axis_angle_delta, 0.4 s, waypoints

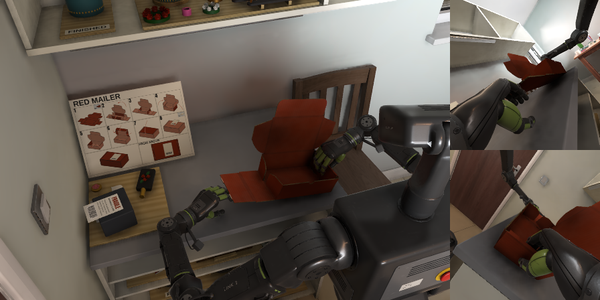R 497 -107 820, -4 38 -92, -15 91 39, 3, tips 16 40 123, 23 59 125, 4 58 125, -12 58 120, -27 58 109. L 455 286 823, 34 -69 -64, -27 58 -76, 38, tips 15 -21 125, 21 -73 125, 4 -73 126, -12 -74 121, -27 -76 109. Base. Camera -335 487 1794, 72 -19 -66, -29 -96 -3

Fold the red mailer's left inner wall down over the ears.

right position: 0.0 0.4 -0.2; rotation: -0.99 -0.05 -0.15 16.3; gripper: 0.1; thumb: 0.1 2.3 -1.1; index: -0.3 -1.9 -0.9; middle: 0.1 -0.8 -0.4; ring: 0.1 -0.1 0.0; little: 0.1 -0.2 -0.1
left position: 1.1 -3.1 -0.1; rotation: -0.02 0.01 -1.00 2.1; gripper: 3.8; thumb: 0.0 0.0 0.0; index: 0.0 0.0 0.0; middle: 0.0 0.0 0.0; ring: 0.0 0.1 0.0; little: 0.0 0.0 0.0
base: 0.0 0.0 0.0
